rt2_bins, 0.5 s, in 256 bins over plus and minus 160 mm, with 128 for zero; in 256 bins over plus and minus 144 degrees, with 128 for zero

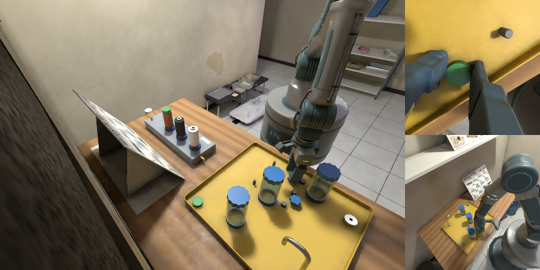R 336 156 17, -7 -7 -100, -76 -64 10, 33. Base. Camera 857 328 569, -47 -61 -64, -77 63 -4

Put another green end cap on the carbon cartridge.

0 138 107 169 128 128 128 164 128 128 128
